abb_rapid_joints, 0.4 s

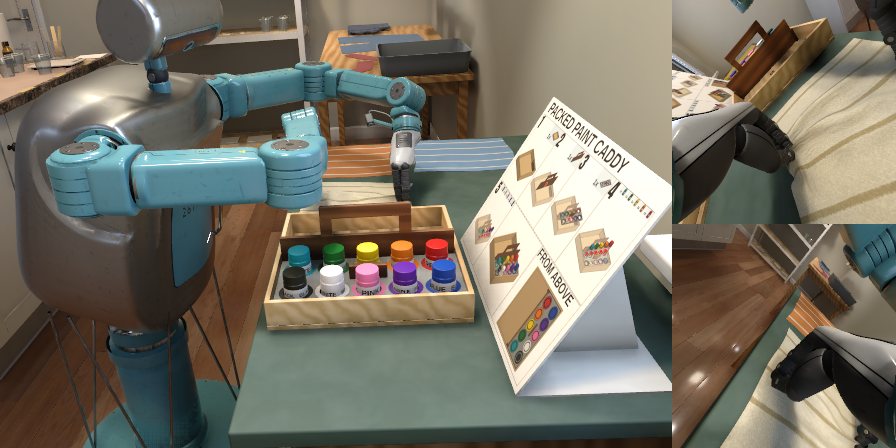R joints 104 -7 -92 99 78 -51 15, 350 207 14, 0 2 -100, -7 100 2, 0, tips 14 37 123, 21 44 123, 5 43 123. L joints 103 56 -88 93 118 -65 -56, 551 220 14, 0 -2 -100, -7 100 -2, 0, tips 14 -42 123, 19 -55 125, 4 -54 124. Torso joints 137. Base. Camera 653 -979 518, -19 89 -42, 98 17 -7
T_ROB_R: MoveAbsJ [104.5,-7.2,-92.4,98.5,77.7,-51.4,15.0], vmax, fine, tool0;
T_ROB_R: g_MoveTo 0.0;
T_ROB_R: Set_thumb [14.4,37.2,122.5];
T_ROB_R: Set_index [20.7,44.1,123.5];
T_ROB_R: Set_middle [5.1,43.4,122.7];
T_ROB_L: MoveAbsJ [102.5,55.7,-87.8,92.7,118.2,-64.7,-56.2], vmax, fine, tool0;
T_ROB_L: g_MoveTo 0.0;
T_ROB_L: Set_thumb [14.4,-42.1,122.6];
T_ROB_L: Set_index [19.0,-54.7,124.8];
T_ROB_L: Set_middle [4.1,-54.2,123.7];
Set_torso [136.8];
Set_base [0.0,0.0,0.0];

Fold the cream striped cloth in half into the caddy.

T_ROB_R: MoveAbsJ [104.2,-7.3,-92.6,98.3,77.4,-51.2,14.9], vmax, fine, tool0;
T_ROB_R: Set_thumb [18.1,61.4,112.4];
T_ROB_R: Set_index [18.7,29.1,115.3];
T_ROB_R: Set_middle [4.8,37.7,119.8];
T_ROB_L: MoveAbsJ [102.3,55.7,-87.9,92.6,117.9,-64.4,-56.4], vmax, fine, tool0;
T_ROB_L: Set_thumb [18.4,-64.5,112.3];
T_ROB_L: Set_index [19.5,-38.1,117.5];
T_ROB_L: Set_middle [4.4,-47.9,121.1];
Set_base [0.0,-0.2,0.0];
